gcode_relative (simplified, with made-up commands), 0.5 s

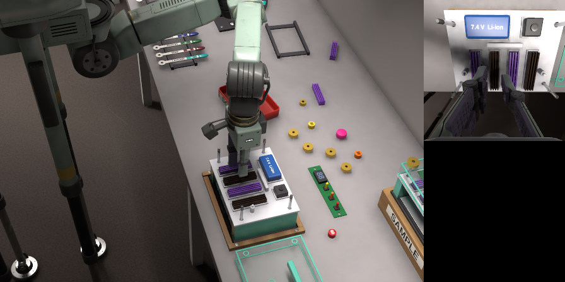R 480 -359 127, 0 0 -100, -1 -100 0, 21. Base. Camera 164 -1179 1135, 20 65 -73, 96 -29 0

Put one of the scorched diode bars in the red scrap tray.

G91 G1 X0.0 Y0.1 Z-9.2 A0.1 B-0.1 C-0.2 S21.0
